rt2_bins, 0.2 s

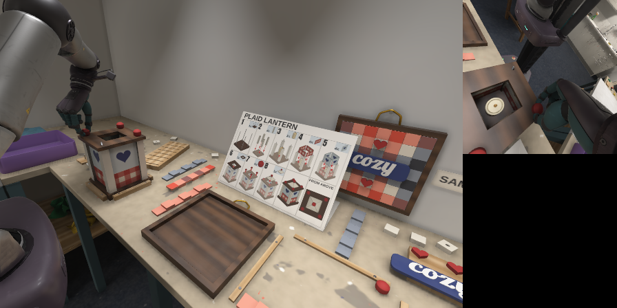R 328 441 211, 9 6 -99, -82 -56 -11, 8, tips 12 30 124, 19 63 125, 7 44 69, -10 40 61, -21 40 55. Base. Camera 152 -400 466, 67 62 -41, 69 -72 4

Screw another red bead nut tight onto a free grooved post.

0 128 129 128 128 128 50 255 129 127 128 128 129 129 128 128 126 128 128 127 128 128 127 128 128 128
